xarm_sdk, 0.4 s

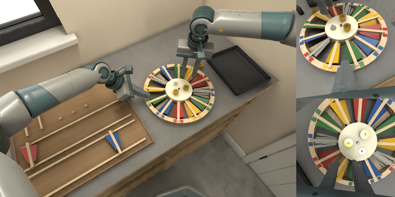R 666 -163 946, 0 0 -100, 46 89 0, 33. L 639 40 904, -4 -62 -79, -100 6 0, 0. Base. Camera 248 128 1549, 50 -12 -86, -28 -96 -3
right.set_servo_cartesian([665.6, -162.6, 946.1, -179.9, 0.1, 152.4])
right.set_gripper_position(221)
left.set_servo_cartesian([638.9, 40.3, 903.8, 179.9, -38.2, -93.3])
left.set_gripper_position(0)
base.move(0.0, 0.0, 0.0)

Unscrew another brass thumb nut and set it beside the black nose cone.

right.set_servo_cartesian([626.0, -105.7, 945.7, -180.0, 0.1, 105.1])
left.set_servo_cartesian([638.9, 40.4, 899.5, 179.9, -37.9, -93.3])
base.move(0.0, 0.1, 0.0)
